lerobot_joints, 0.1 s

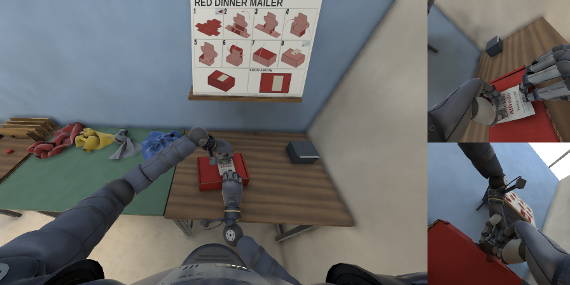R joints -14 13 -45 103 66 51 -74, 437 -56 978, 91 -6 -40, 41 5 91, 0, tips 16 42 124, 21 52 125, 4 53 125, -13 48 121, -28 51 109. L joints 43 16 -55 92 52 -67 -13, 511 -44 977, 1 -2 -100, -39 92 -2, 16, tips 15 -32 125, 21 -64 127, 4 -63 126, -13 -62 122, -28 -64 109. Torso joints 835. Base. Head 1 49. Camera 129 1 1544, 66 1 -75, 1 -100 0
{"right_j1.pos": -14.1, "right_j2.pos": 13.0, "right_j3.pos": -44.7, "right_j4.pos": 102.6, "right_j5.pos": 66.2, "right_j6.pos": 50.9, "right_j7.pos": -74.0, "right_grip.pos": 0, "right_thumb_x.pos": 15.7, "right_thumb_y.pos": 41.5, "right_thumb_z.pos": 124.0, "right_index_x.pos": 21.5, "right_index_y.pos": 52.3, "right_index_z.pos": 125.0, "right_middle_x.pos": 3.9, "right_middle_y.pos": 53.5, "right_middle_z.pos": 124.8, "right_ring_x.pos": -12.6, "right_ring_y.pos": 48.5, "right_ring_z.pos": 120.8, "right_little_x.pos": -27.9, "right_little_y.pos": 50.7, "right_little_z.pos": 109.2, "left_j1.pos": 42.6, "left_j2.pos": 16.2, "left_j3.pos": -54.5, "left_j4.pos": 92.0, "left_j5.pos": 52.0, "left_j6.pos": -67.3, "left_j7.pos": -12.9, "left_grip.pos": 17, "left_thumb_x.pos": 15.2, "left_thumb_y.pos": -32.1, "left_thumb_z.pos": 124.8, "left_index_x.pos": 20.9, "left_index_y.pos": -63.9, "left_index_z.pos": 126.6, "left_middle_x.pos": 4.0, "left_middle_y.pos": -63.2, "left_middle_z.pos": 126.2, "left_ring_x.pos": -12.7, "left_ring_y.pos": -62.1, "left_ring_z.pos": 121.9, "left_little_x.pos": -27.7, "left_little_y.pos": -64.5, "left_little_z.pos": 109.3, "t1.pos": 835.4, "forward.pos": 0.0, "left.pos": 0.0, "turn_left.pos": 0.0, "pan.pos": 0.7, "tilt.pos": 48.7}

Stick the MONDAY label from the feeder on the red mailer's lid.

{"right_j1.pos": -14.0, "right_j2.pos": 13.0, "right_j3.pos": -44.7, "right_j4.pos": 102.5, "right_j5.pos": 66.2, "right_j6.pos": 51.0, "right_j7.pos": -74.0, "right_grip.pos": 0, "right_thumb_x.pos": 17.7, "right_thumb_y.pos": 51.5, "right_thumb_z.pos": 121.0, "right_index_x.pos": 20.6, "right_index_y.pos": 44.8, "right_index_z.pos": 122.0, "right_middle_x.pos": 3.9, "right_middle_y.pos": 51.5, "right_middle_z.pos": 123.8, "right_ring_x.pos": -12.5, "right_ring_y.pos": 49.2, "right_ring_z.pos": 121.5, "right_little_x.pos": -27.8, "right_little_y.pos": 51.1, "right_little_z.pos": 109.2, "left_j1.pos": 41.0, "left_j2.pos": 17.0, "left_j3.pos": -55.1, "left_j4.pos": 96.1, "left_j5.pos": 50.2, "left_j6.pos": -68.3, "left_j7.pos": -9.9, "left_grip.pos": 16, "left_thumb_x.pos": 14.9, "left_thumb_y.pos": -31.7, "left_thumb_z.pos": 124.2, "left_index_x.pos": 20.9, "left_index_y.pos": -62.3, "left_index_z.pos": 125.5, "left_middle_x.pos": 4.0, "left_middle_y.pos": -62.8, "left_middle_z.pos": 126.0, "left_ring_x.pos": -12.7, "left_ring_y.pos": -62.0, "left_ring_z.pos": 121.9, "left_little_x.pos": -27.6, "left_little_y.pos": -64.7, "left_little_z.pos": 109.3, "t1.pos": 835.5, "forward.pos": 0.0, "left.pos": 0.0, "turn_left.pos": 0.0, "pan.pos": 0.5, "tilt.pos": 48.7}
